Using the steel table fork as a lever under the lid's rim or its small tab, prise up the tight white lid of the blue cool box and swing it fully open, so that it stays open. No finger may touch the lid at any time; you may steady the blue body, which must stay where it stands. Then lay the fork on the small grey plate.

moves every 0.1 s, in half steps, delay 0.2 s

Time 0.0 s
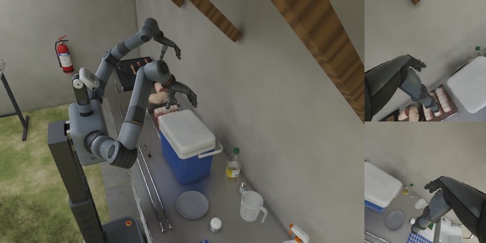C537 R500661490501600501593499538096t517487622i529606624m506607625r482607621e448670416 L483658611499600499407499462096t517513622i529394623m506393625r482393621e392665623

hold
Lm500502500
Lm500519499r501511502
R500500500 L500500500m500544486r504542495
Li500501500m500556464r505563468
Lm500543457r504553450
Lm500520468r501526455
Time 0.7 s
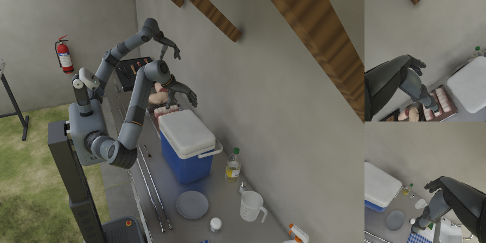C537 R500661490501600501593499538096t517487622i529606624m506607625r482607621e448670416 L483658611499600499407499462081t517513622i529394624m506436611r486435615e392665623

hold
Lm500502493r500501493
Li500501501m500500495r500499495
R504514502502498501500t500506502i499494501m500494500r501494500 L496514503t500494502i499511502r500499496
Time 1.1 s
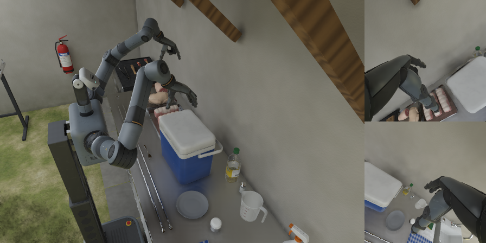C537 R500661490501600501593499538096t517487622i529606624m506607625r482607621e448670416 L483658611499600499407499462071t517513622i529395624m506456579r487461571e392665623

R511536505505494504500t500511502i499489501m500488500r501488500 L494534508t500489502i498517500
R520564509507490508500t500511501i499489501m500488500r501488500 L491558515500498500500t500488502i499514499
R526586515508488511500t500512500i499488500m500488500r501489500 L486578520500496500500t500489500i499510493
R526598515512486512500t500510500i499488500m500488500r501488500 L485590524500496500500t500490494i499510486
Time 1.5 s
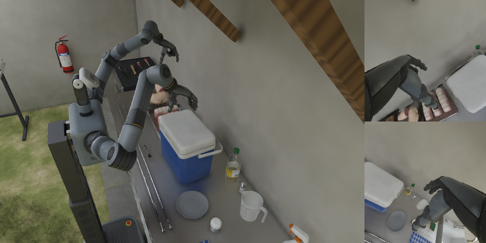C537 R502669492497600504591501542083t517497624i528596625m506597625r483596621e447673413 L482665612500600499408499462053t517503624i527411624m506456575r487460567e388668626

R526602515515486511500t500511500i499489500m500488500r501488500 L484594525500496500500t500491491i499511486
R520604514515488511500t500513500i499489500m500488500r501488500 L482596525500496500500t500489485i499510491e446528521
R515608511515490511500t500511500i499488500m500488500r501488500 L480596524500496500500t500489488i499510497e446524517
R506606507516490512500t500510500i500495500m500495500r500495500 L483594523500496500500t500489492i499506499e452524513
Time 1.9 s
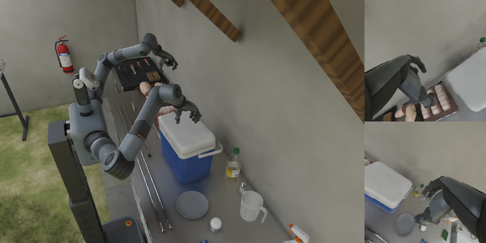C537 R508691495488599512586505551056t517510624i527582625m506583625r484582621e444678409 L479685618500600500409499458034t517490615i527424610m506456575r487460567e377676632

R499606506517492510500t500502500i500495500m500495500r500495500 L483594523499496502500t500490497i499505500
R493606506517494510500t500502500m500497500r500497500 L482596525500496500500t500494499i500505500
R485606504516494512500t500499500i500499500m500499500 L482596525498496499500
R476604504515496511500t500508499i500495499m500498499 L483596523498496499500
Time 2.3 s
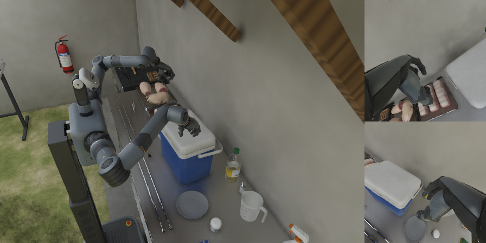C537 R508714497478595523582505557041t517517624i526574625m506575625r485575621e440682405 L475706623500600500410500455018t517478608i526432609m506456575r487460567e367681635

R467602504515498509500t500503500i500499500m500499500 L483594523500496500500t500499500
R463600505517500510500t500506499i500496499m500498499 L480594519500496500500t500498500
R458598505518500513500t500499500i500501500m500499500 L478594514500496500500t500498500
R456598508517502515500i500501500 L474596508500496500500t500501500i500501500
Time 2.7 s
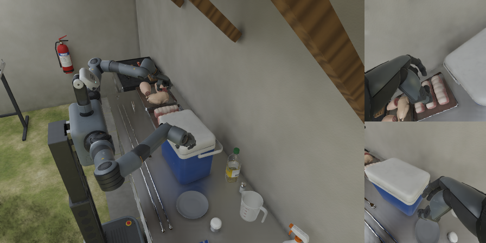C537 R501737499470589533580505559035t517522623i526572624m506573624r485573621e436684402 L471727628500600499412500453014t517476608i526434609m506456575r487460567e360685636

R456598510517504515500m500500501 L470596503500496500500t500498499i500503498m500500499r500500499
R453596516519506516500 L467596500t500498500i500499500m500501500r500501500
R452592522521510516500 L466592497500496500500i500499500m500501500r500500501
R453588525523512517500 L467588496r500500501
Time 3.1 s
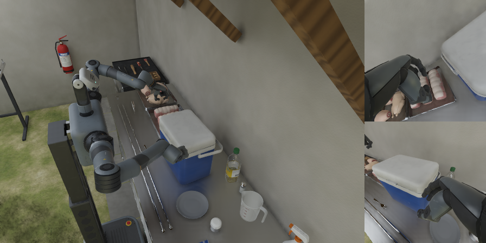C537 R491757502461580546581506558036t517521623i526572624m506573625r485573621e436686401 L465748629500600500413500450012t517474607i526436608m506456575r487460566e354688635

R457580526522512515500 L469582495500496500500
R461570526520512514500 L471576495m500499500
R470554521515512511500 L478560496
R479538517512510508500 L485544495498498499500
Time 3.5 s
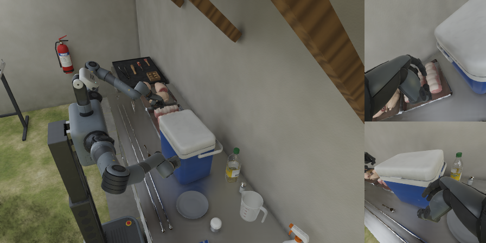C537 R483773508457568560585506553036t517521623i526572624m506573625r485573621e442689403 L459764629500600500415500448011t518473608i526435609m506457575r487460567e352690636

R481532518510508507500 L485538495
R482532516512508508500 L485536495
R476538522514510509500e506564492 L479548492500498500500
R467550533518518513500e505588494 L470568484
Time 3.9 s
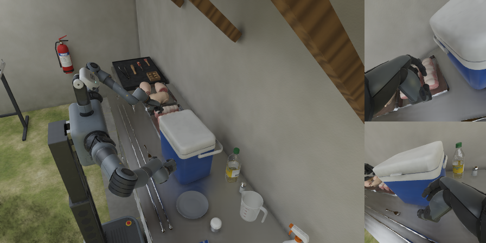C537 R477782513458558570588508547036t517521623i526572624m506573625r485573621e448698404 L455776628500600499415500447011t518473608i526435609m506456575r487460567e352693636

R460558543521524516500e501602498 L462580473500496500500e508520506
R458558547520526518500e496608503 L455584464e512524508
R457554549518526517500e492606512 L454578461500496500500
R458552551517526517500 L452578456
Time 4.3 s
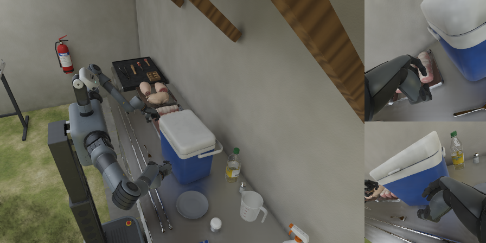C537 R470793522464542583593512534036t517521623i526573624m506573625r485573621e448719404 L447792623500600500417500445011t518473608i526435609m506456575r487460567e353697637

R458548553516528518500 L454574456500498500500
R460544552514528518500 L456572457500498500500
R465538546511524514500 L462564463500496500500
R474528536508518511500 L471548471
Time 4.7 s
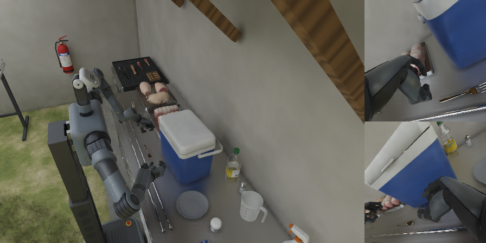C537 R462804534478527594596522516036t517521623i526573624m506573625r485573621e444741409 L437808613500600500418500443011t518473608i526435609m506456575r487460567e356707639

R483518523505512509500 L482530483
R493508510503506504500 L491514491
hold
R501500498
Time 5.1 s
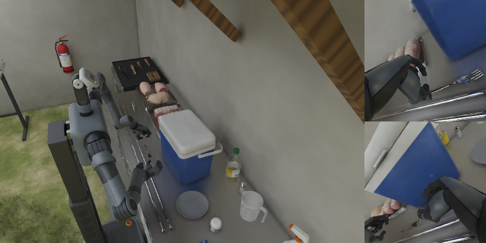C537 R458808539486522597596527508036t517521623i526573624m506573625r485573621e440751413 L433816609500600500419500442011t518473608i526435609m506456575r487460567e357712639

hold
hold
L505516494500494500500
L511536485500490500500
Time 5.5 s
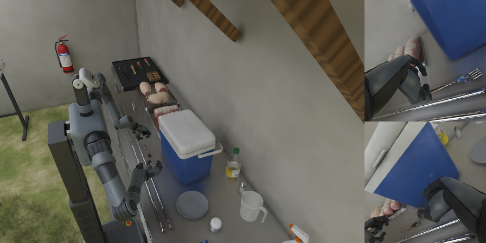C537 R458808539486522597596527508036t517521623i526573624m506573625r485573621e440751412 L433816609500600500418500442011t518473608i526435609m506456575r487460567e357712639

L517556477499484502500e545560499
L522568473500480500500e555576490
L522568473500480500500e549576485
L516562475500482500500e540568481
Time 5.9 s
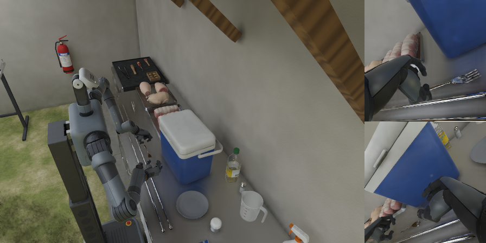C537 R458808539486522597596527508036t517521623i526573624m506573625r485573621e440751412 L436827605500600500425500433011t518473608i526435609m506456575r487460567e366725638

L511550481500488500500e528550482
L505536489500492500500e518534486
L502528496e511522492
L501528498e508518493
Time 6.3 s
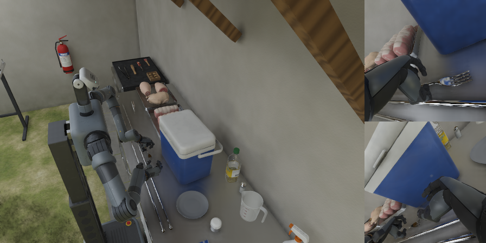C537 R458808539486522597596527508036t517521623i526573624m506573625r485573621e440751413 L439838600500600500433500426011t518473608i526435609m506456575r487460567e372737635

L500528500
L500524500
L500514500
hold
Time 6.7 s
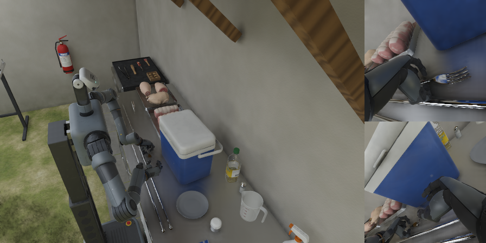C537 R458808539486522597596527508036t517521623i526573624m506573625r485573621e440751413 L439844600500600500433500426011t518473607i526435609m506456575r487460567e374740633

hold
hold
hold
L496496498t499499501i500502501
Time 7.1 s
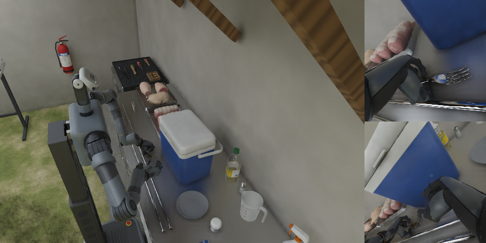C537 R458808539486522597596527508036t517521623i526573624m506573625r485573621e440751413 L439844600500600500433500426010t518472607i526434608m506456575r487460567e374740633

L496490498t499496500i499504500
Li500505500
L502496501i499505500
Lt500498500i499505500
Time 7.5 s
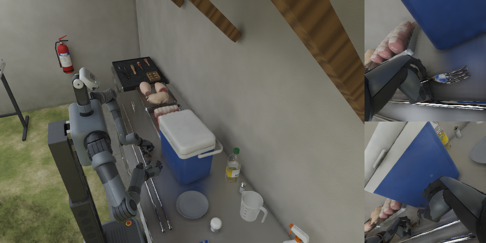C537 R458808539486522597596527508036t517521623i526573624m506573625r485573621e440751413 L439843600500600500433500426006t517470608i525438609m506456575r487460567e373740633

Li499505500
Lt500498500i499505500
Lt500497500i499505500
Lt500496500i499505500
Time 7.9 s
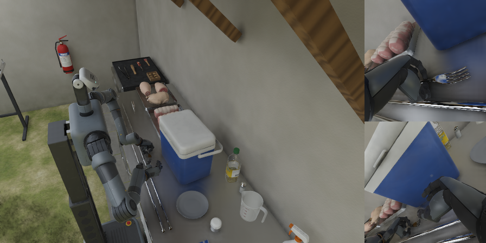C537 R458808539486522597596527508036t517521623i526573624m506573625r485573621e440751413 L439843600500600500433500426001t517467608i525444609m506456575r487460567e373740633

Lt500496500
Lt501497498i500504497r500500499
Lt502488493i499511491m500500497r500500497
L500498500t504482489i499516487
R499500502 L500490500t503486493i499513491m500500497r500500497
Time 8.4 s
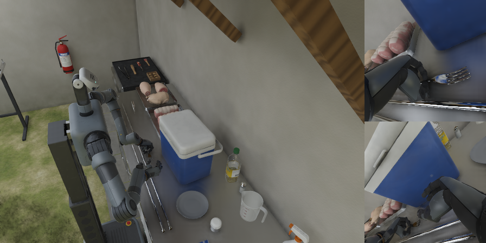C537 R458808539486522597596527508036t517521623i526573624m506573625r485573621e440751413 L439843600500600500433500426000t517465607i524448609m506456575r487460567e373740633

R498502504 L500478500i499513491m500500497r500500497
L500466500t504490495i499511493m500500497r500500497
R498500504 L500456500501500498500t504493497i499508495m500500497r500500497
R498500504 L500448496506504496500t504496498i500505497r500499498e495472511
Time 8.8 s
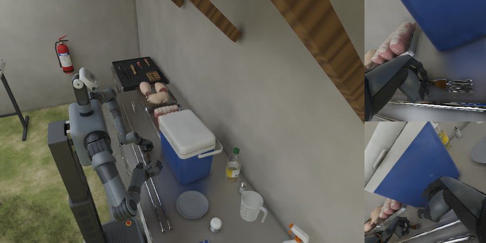C537 R458808539486522597596527508036t517521623i526573624m506573625r485573621e440752413 L439840600500600500433500426000t515462606i524449608m506456571r487460563e372737635

R496502503 L501444489512508493500t504499500i500502499r500499500e498478508
R498502504 L502450486518512486500m500500501r500500502
R498502504 L504460482524516482500
R497502505 L502466481526518481500m500500502r500500502
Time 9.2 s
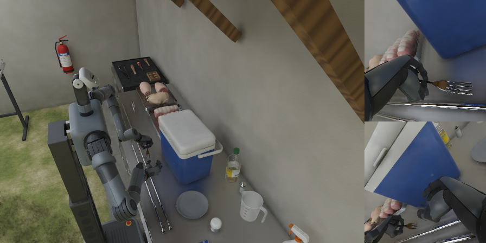C537 R458808540486522597596527508036t517521623i526573624m506573625r485573621e440752414 L440828599504600506430507429000t515463607i524449609m506456568r487459561e371733636

R497502505 L503466479524518482500m500500502
R497502505 L503466479524518482500
R497502505 L503468479525518481500t501496499i500504498e511512494
R497502505 L502468481526518481500
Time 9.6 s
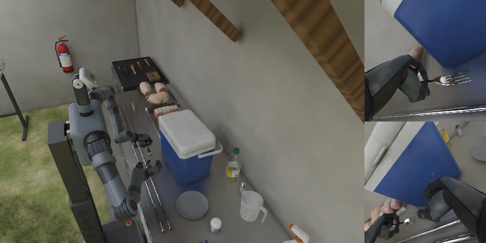C537 R457809541486522597596527508036t517521623i526573624m506573625r485573621e440753414 L441820595519595523424529442000t517464607i524449609m506456571r487459563e371736635

R497502505 L504468482526518481500
R497502505 L504468482525518481500
R497502507 L502468481525518481500
R497502507 L502468481525518481500
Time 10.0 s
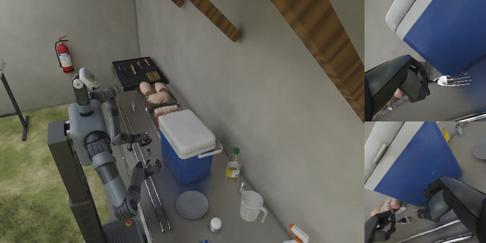C537 R457809543486522597596527508036t517521623i526573624m506573625r485573621e441754415 L442812592537585537423550461000t517463608i524449609m506456571r487459563e373738634

R498502508 L503470484526518481500e518506495
R498502508 L503472484526516483500
R497502507 L504476482524518482500
R497502507 L504480482525518481500
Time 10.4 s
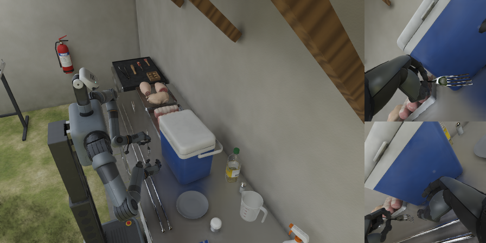C537 R456810544486522597596527508036t517521623i526573624m506573625r485573621e441756417 L443805588553571546427566483000t517463608i524449609m506456571r487459563e376740633

R497502507 L503484484526518481500
R497502507 L503486484526518481500e496512494
R497502505 L503486484525518481500e494512495
R496502505 L503488484524518482500e495508496
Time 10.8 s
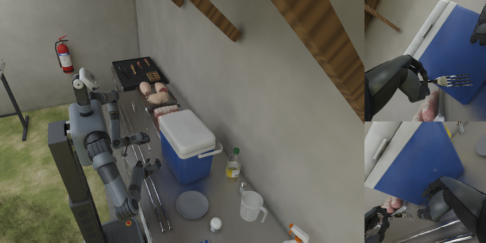C537 R456810546486522597596527508036t517521623i526573624m506573625r485573621e441757418 L445800584569553550436577506000t517463608i524449609m506456571r487459563e378742632

R496504505 L505488485524518482500e495506497
R497502505 L504488486526518481500
R497502505 L504486486526518481500
L505486485525518481500
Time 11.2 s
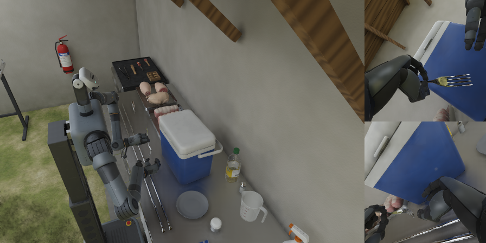C537 R455811547486522597596527508036t517521623i526573624m506573625r485573621e441758419 L446797581581533548449581529000t517463608i524449609m506456571r487459563e377743631

R500502504 L505486485524518482500
L504486486526518483500
R498500504 L504486486526518481500
R498500504 L506486487525518481500
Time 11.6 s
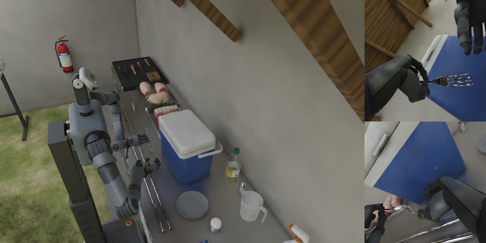C537 R455811548486522597596527508036t517521623i526573624m506573625r485573621e441759420 L447793577590513541466579551000t517463608i524449609m506456571r487459563e381742631

R498502504 L506486487524518482500
R498502504 L506488487524518482500
L506488487523516484500
R499500502 L505490489519512487500
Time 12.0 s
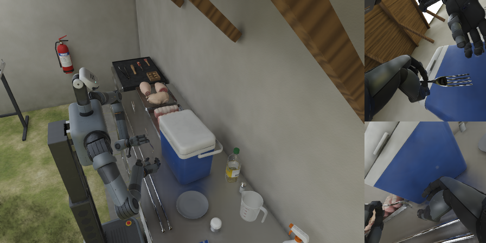C537 R454811549486522597596527508036t517521623i526573624m506573625r485573621e441759420 L449789574596493529485571568000t517463608i524449609m506456571r487459563e385740631

R499500502 L503492495513508491500
L502496496507506494500
L500498500
Le507498499
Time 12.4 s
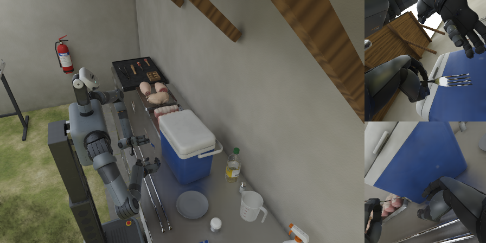C537 R454812549486522597596527508036t517521623i526573624m506573625r485573621e441759421 L450786572596481519497563578000t517463608i524449609m506456571r487459563e387738631

hold
hold
R506490516503504495500
R512480532505508489500 L500500500
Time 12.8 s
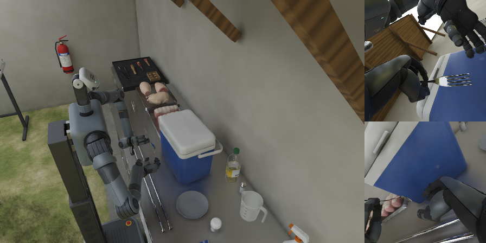C537 R454812549486522597596527508036t517521623i526573624m506573625r485573621e441759421 L450786572596481518498562578000t517463608i524449609m506456571r487459563e388738631

R515476543508512484500
R516474547508512484500
R511480547506510487500
R507490543502506490500
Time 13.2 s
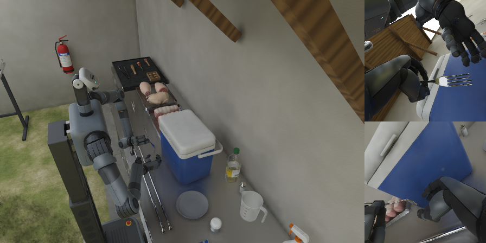C537 R457807556494518598598518503036t517521623i526573624m506573625r485573621e438766427 L450786572596481518497562578000t517463608i524449609m506456571r487459563e388738631

R502498538
R500500533
R500500520
R499500506
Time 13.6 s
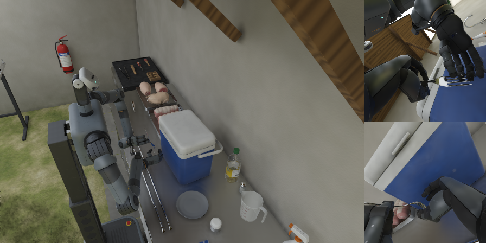C537 R459805566498517599599512499036t517521623i526573624m506573625r485573621e438770435 L450786572596481518497563578000t517463608i524449609m506456571r487459563e388738631

hold
hold
hold
R500500500t500503500i500498500m500497500r500497500
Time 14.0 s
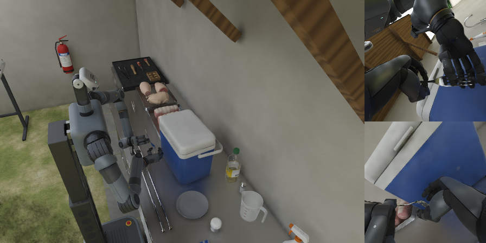C537 R459805567498517599599513499036t517521623i526573624m506573625r485573621e439771436 L450786572596481518497562578000t517463608i524449609m506456571r487459563e388738631

Rt500505500i500496500m500494500r500495500
Rr500495500
Rt500504500i500496500m500494500r500494500 Lt500497499i500504497
Rt500503500i500496500m500494500r500494500
Rt500503500i500496500m500494500r500494500
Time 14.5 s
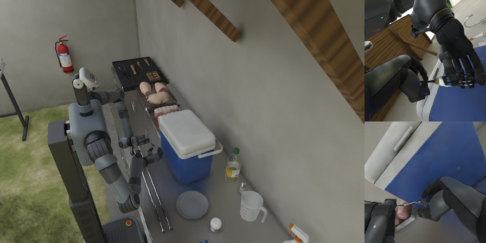C537 R459805567498517599599513499027t517525623i526569624m506567625r486568621e439771436 L450786572596481518497563578000t517463608i524449609m506456571r487459563e388738631

Rt500503500i500496500m500494499r501494500
Rt500504500i500496500m500494499r501494500
Rt500504500i500496500m500495500r501494500 Lt502496498
Rt500504500i500496500m500496500r501494500
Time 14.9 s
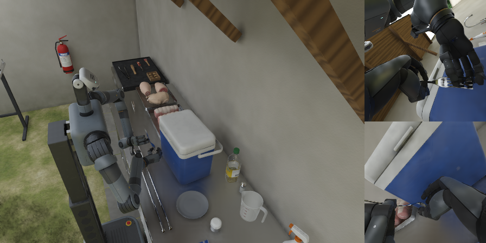C537 R459805567498517599599513499018t517528623i525564625m506560625r486561621e439771436 L450786572596481518497563578000t516463608i524450609m506456571r487459563e388738631

Rt500504500i500495500m500496500r501494500
Rt500504500i500495500m500495500r500495500
Rt500504500i500495500
Rt500505500i500495500m500497500
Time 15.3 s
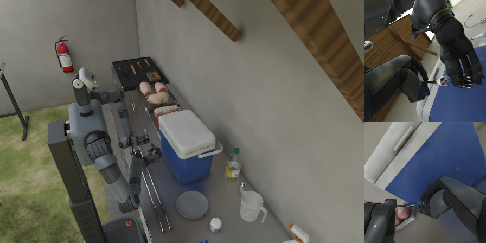C537 R459805567498517599599513499008t517533623i525559625m506555624r487554621e439771436 L450786572596481518497563578000t516463608i524450609m506456571r487459563e388738631

Rt499500500i500495500m500499500
Rt500507498i500497499m500497499r500497500
Rt502522491i499489495m500492496
Rt505536481i499483490m500489493
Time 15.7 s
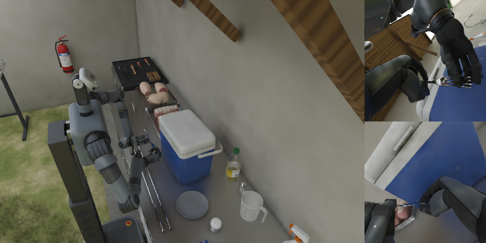C537 R459805567498517599599513499002t517535624i524554625m506553625r487552621e439771436 L450786572596481518497563578000t517463608i524450609m506456571r487459563e388738631

Rt506538478i498481489m500487492
Rm500487493r500498499
Rt506536480m500486493
Ri498481490
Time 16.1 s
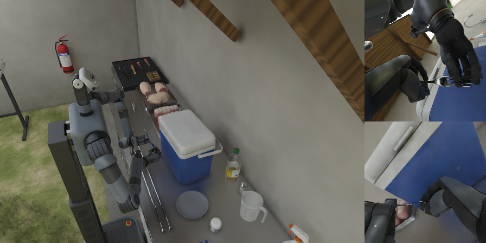C537 R459805567499517599599513499000t517539622i524552623m506552624r487549621e439771436 L450787572596481518497563578000t517463608i524449609m506456571r487459563e388738631

Rr500494497
Lt501497498i500503498
Lt500499500i500501500
Lt500501500i500499500
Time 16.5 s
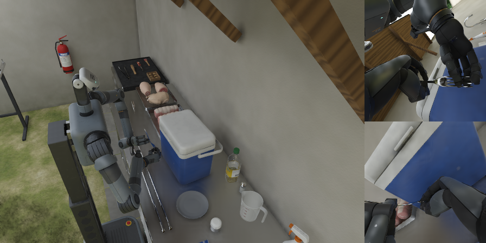C537 R459805567499517598599513499000t517539622i524552623m506552624r487547620e439771436 L450787572596481518497563578000t517463608i524449609m506456571r487459563e388738631

Lt500501500i500498500
Lt500502500i500498500
Lt500503499i500497500
Lt500506500i500493500m500500501
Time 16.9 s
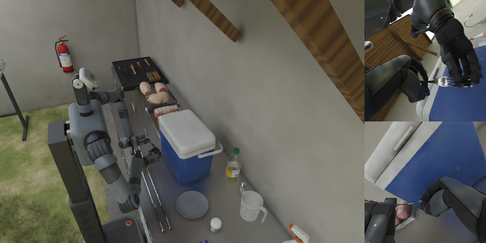C537 R459805567499517598599512499000t517539622i524552623m506552624r487546620e439771436 L450786572596481518498563578000t517464608i524448609m506456571r487459563e388738631

Lt500510500i501486499m500500502r500500502
Lt501515500i502479498m500500503r500501503
Rm500485492r500497499 Lt500515501i502476496
Lt500510500i501487499
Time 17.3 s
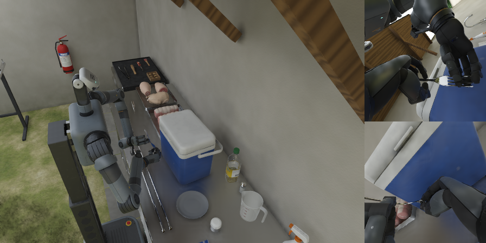C537 R459805567499517599599512499000t517540622i524552623m506552624r487546620e439771436 L450786572596481518497563578009t517472608i525437609m506456572r487459564e388738631

Lt500504500i500498501m500500501r500500501
hold
Li500504501
hold
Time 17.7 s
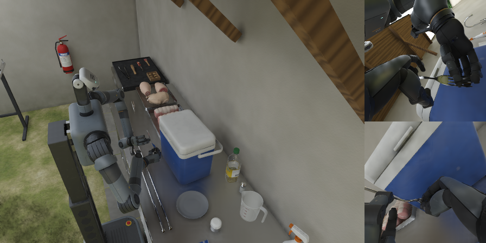C537 R459805567498517599599513499000t517540622i524553624m506551625r488546620e439771436 L450786572596481518497563578029t517484608i527421608m506456574r487460566e388738631

hold
L496500500
L478500499
L457500502e470500508
L442496521e450492517
